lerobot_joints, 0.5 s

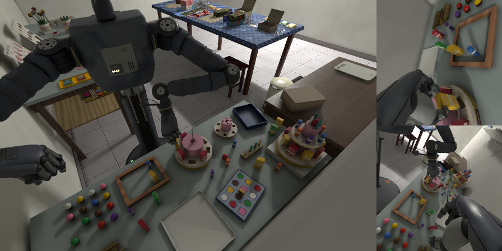R joints 76 44 -49 76 108 -105 -64, 540 -248 353, 0 0 -100, -21 98 0, 25, tips 15 19 125, 15 74 125, 6 43 74, -10 40 66, -21 39 59. L joints 60 40 -95 137 19 -95 63, 375 119 123, 9 33 -94, -89 44 7, 15, tips 15 -25 124, 15 -67 125, 7 -45 63, -10 -42 56, -22 -42 51. Torso joints 760. Base. Camera 876 16 740, -65 22 -73, 38 93 -5
{"right_j1.pos": 75.9, "right_j2.pos": 44.0, "right_j3.pos": -48.8, "right_j4.pos": 76.1, "right_j5.pos": 108.3, "right_j6.pos": -104.8, "right_j7.pos": -64.3, "right_grip.pos": 26, "right_thumb_x.pos": 15.0, "right_thumb_y.pos": 19.0, "right_thumb_z.pos": 124.6, "right_index_x.pos": 15.3, "right_index_y.pos": 74.2, "right_index_z.pos": 125.5, "right_middle_x.pos": 6.2, "right_middle_y.pos": 43.3, "right_middle_z.pos": 73.8, "right_ring_x.pos": -9.9, "right_ring_y.pos": 40.1, "right_ring_z.pos": 65.9, "right_little_x.pos": -21.5, "right_little_y.pos": 39.4, "right_little_z.pos": 59.4, "left_j1.pos": 60.2, "left_j2.pos": 40.3, "left_j3.pos": -95.3, "left_j4.pos": 137.4, "left_j5.pos": 19.2, "left_j6.pos": -95.0, "left_j7.pos": 62.6, "left_grip.pos": 16, "left_thumb_x.pos": 15.3, "left_thumb_y.pos": -25.1, "left_thumb_z.pos": 124.0, "left_index_x.pos": 14.8, "left_index_y.pos": -66.6, "left_index_z.pos": 125.0, "left_middle_x.pos": 6.9, "left_middle_y.pos": -44.6, "left_middle_z.pos": 62.7, "left_ring_x.pos": -10.0, "left_ring_y.pos": -41.9, "left_ring_z.pos": 56.2, "left_little_x.pos": -21.9, "left_little_y.pos": -41.9, "left_little_z.pos": 50.8, "t1.pos": 759.8, "forward.pos": 0.0, "left.pos": 0.0, "turn_left.pos": 0.0}

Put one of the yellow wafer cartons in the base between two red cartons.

{"right_j1.pos": 76.0, "right_j2.pos": 44.0, "right_j3.pos": -48.8, "right_j4.pos": 76.0, "right_j5.pos": 108.3, "right_j6.pos": -104.8, "right_j7.pos": -64.3, "right_grip.pos": 26, "right_thumb_x.pos": 15.2, "right_thumb_y.pos": 18.7, "right_thumb_z.pos": 124.6, "right_index_x.pos": 15.3, "right_index_y.pos": 74.8, "right_index_z.pos": 125.5, "right_middle_x.pos": 6.2, "right_middle_y.pos": 43.7, "right_middle_z.pos": 73.7, "right_ring_x.pos": -9.9, "right_ring_y.pos": 40.0, "right_ring_z.pos": 65.1, "right_little_x.pos": -21.2, "right_little_y.pos": 39.4, "right_little_z.pos": 58.8, "left_j1.pos": 59.0, "left_j2.pos": 40.6, "left_j3.pos": -96.2, "left_j4.pos": 136.4, "left_j5.pos": 17.5, "left_j6.pos": -93.7, "left_j7.pos": 62.7, "left_grip.pos": 1, "left_thumb_x.pos": 16.1, "left_thumb_y.pos": -36.9, "left_thumb_z.pos": 121.1, "left_index_x.pos": 16.5, "left_index_y.pos": -54.5, "left_index_z.pos": 122.0, "left_middle_x.pos": 6.9, "left_middle_y.pos": -44.6, "left_middle_z.pos": 62.6, "left_ring_x.pos": -10.5, "left_ring_y.pos": -41.4, "left_ring_z.pos": 56.9, "left_little_x.pos": -21.4, "left_little_y.pos": -41.5, "left_little_z.pos": 51.0, "t1.pos": 759.8, "forward.pos": 0.0, "left.pos": 0.0, "turn_left.pos": 0.0}
